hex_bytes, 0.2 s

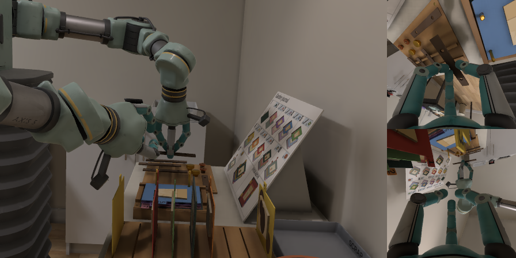R -78 162 774, 35 27 89, -66 -60 45, 17, tips 0 -17 146, 14 8 146, -14 8 146. L -43 253 1060, -2 95 31, 2 31 -95, 12, tips 0 17 146, 7 -10 144, -7 -10 143. Base. Camera 1168, 1 18 98, 100 -6 0

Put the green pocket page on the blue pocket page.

79B7617417A788D6DFE0A8008008008008008008008008008158997D382E7FC800FFF800800800800800800800800800800800800
